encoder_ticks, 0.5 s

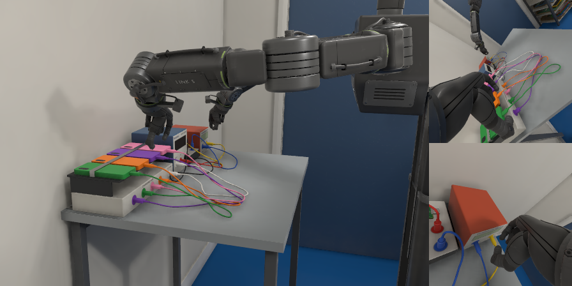R joints 87 44 -114 82 48 -68 117, 618 -332 920, 12 3 -99, 54 -84 4, 6, tips 15 26 90, 15 53 92, 5 37 62, -8 34 56, -18 33 50. L joints 82 60 -88 73 128 -68 -91, 562 317 1022, 21 -6 -98, 1 100 -6, 38, tips 13 -4 96, 13 -74 97, 5 -37 62, -8 -34 55, -18 -33 50. Torso joints 784. Base. Camera 178 1184 1255, 27 -93 -24, -96 -28 1
3040,2547,746,2986,2595,1270,3379,6,15,26,90,15,53,92,5,37,62,-8,34,56,-18,33,50,2984,2732,1050,2881,3500,1274,1010,38,13,-4,96,13,-74,97,5,-37,62,-8,-34,55,-18,-33,50,784,0,0,2048

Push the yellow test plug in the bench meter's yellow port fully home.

2951,2519,820,2805,2742,1241,3526,7,14,25,90,14,53,91,5,37,62,-8,33,55,-18,33,50,2984,2732,1050,2880,3501,1273,1010,38,13,-4,96,13,-74,97,5,-37,62,-8,-34,55,-17,-33,50,784,0,0,2048
